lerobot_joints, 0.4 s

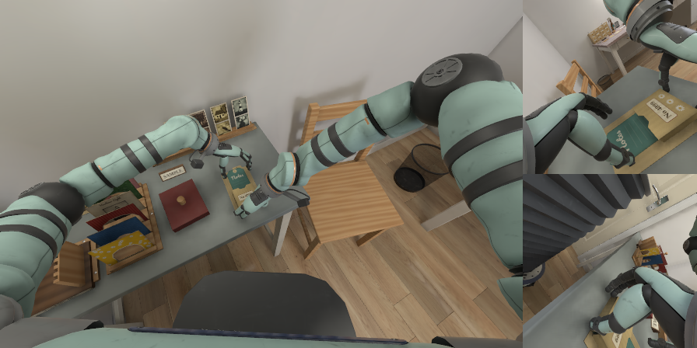R joints 98 24 -124 98 -8 10 58, 358 43 15, 21 15 -97, -56 83 0, 46, tips 13 10 105, 17 68 106, 4 69 105. L joints 46 42 -48 88 103 -67 -3, 472 95 42, -21 -13 -97, -45 89 -2, 67, tips 12 0 105, 18 -79 106, 4 -79 106. Torso joints 288. Base. Head 2 52. Camera 110 4 583, 55 2 -84, 4 -100 0
{"right_j1.pos": 98.1, "right_j2.pos": 24.5, "right_j3.pos": -123.7, "right_j4.pos": 98.1, "right_j5.pos": -8.4, "right_j6.pos": 9.6, "right_j7.pos": 57.6, "right_grip.pos": 57, "right_thumb_x.pos": 12.9, "right_thumb_y.pos": 9.9, "right_thumb_z.pos": 104.7, "right_index_x.pos": 17.3, "right_index_y.pos": 68.4, "right_index_z.pos": 105.7, "right_middle_x.pos": 3.6, "right_middle_y.pos": 69.0, "right_middle_z.pos": 105.3, "left_j1.pos": 45.9, "left_j2.pos": 41.8, "left_j3.pos": -47.9, "left_j4.pos": 88.4, "left_j5.pos": 102.7, "left_j6.pos": -67.1, "left_j7.pos": -3.2, "left_grip.pos": 83, "left_thumb_x.pos": 12.2, "left_thumb_y.pos": 0.4, "left_thumb_z.pos": 104.6, "left_index_x.pos": 17.9, "left_index_y.pos": -78.9, "left_index_z.pos": 105.6, "left_middle_x.pos": 3.6, "left_middle_y.pos": -79.3, "left_middle_z.pos": 105.6, "t1.pos": 287.7, "forward.pos": 0.0, "left.pos": 0.0, "turn_left.pos": 0.0, "pan.pos": 2.2, "tilt.pos": 52.0}

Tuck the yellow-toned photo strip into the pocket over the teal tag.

{"right_j1.pos": 98.1, "right_j2.pos": 24.5, "right_j3.pos": -123.7, "right_j4.pos": 98.1, "right_j5.pos": -8.4, "right_j6.pos": 9.6, "right_j7.pos": 57.6, "right_grip.pos": 57, "right_thumb_x.pos": 12.1, "right_thumb_y.pos": 9.6, "right_thumb_z.pos": 104.7, "right_index_x.pos": 17.3, "right_index_y.pos": 68.3, "right_index_z.pos": 105.7, "right_middle_x.pos": 3.6, "right_middle_y.pos": 69.1, "right_middle_z.pos": 105.3, "left_j1.pos": 49.5, "left_j2.pos": 45.4, "left_j3.pos": -48.7, "left_j4.pos": 97.4, "left_j5.pos": 87.4, "left_j6.pos": -66.1, "left_j7.pos": 5.0, "left_grip.pos": 73, "left_thumb_x.pos": 12.8, "left_thumb_y.pos": -5.6, "left_thumb_z.pos": 104.6, "left_index_x.pos": 17.9, "left_index_y.pos": -76.9, "left_index_z.pos": 105.6, "left_middle_x.pos": 3.6, "left_middle_y.pos": -76.7, "left_middle_z.pos": 104.9, "t1.pos": 287.7, "forward.pos": 0.1, "left.pos": 0.0, "turn_left.pos": 0.0, "pan.pos": 2.2, "tilt.pos": 51.8}
